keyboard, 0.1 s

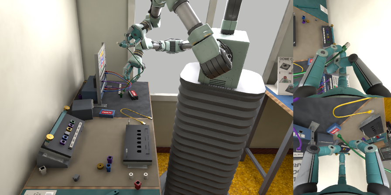R -83 494 1120, -31 78 -55, 34 -45 -83, 30, tips 0 -13 136, 25 14 147, -25 14 146. L -105 254 1001, -63 40 -67, -30 -92 -26, 15, tips 0 -28 100, 10 -3 147, -8 -2 146. Base. Camera 697, 2 48 88, 100 -5 0

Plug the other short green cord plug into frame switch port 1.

R> x4 thumb 0 3 -1 L> x15
